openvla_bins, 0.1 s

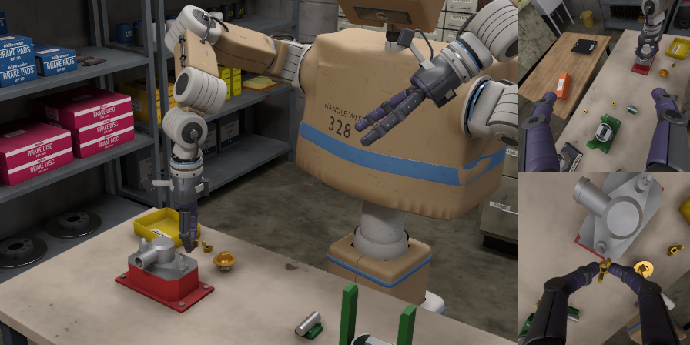R -134 135 1213, 0 92 39, 9 -39 92, 9, tips 0 -12 146, 0 13 146. L 160 -62 923, -78 59 20, 10 -20 97, 126, tips 0 75 146, 0 -74 147. Base. Camera 1526, 1 -92 -40

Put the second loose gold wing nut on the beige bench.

142 138 136 128 141 133 0 128 128 128 128 128 128 128 128 128 128 128 128 255 128 128 128 128 128 128 128 128 128
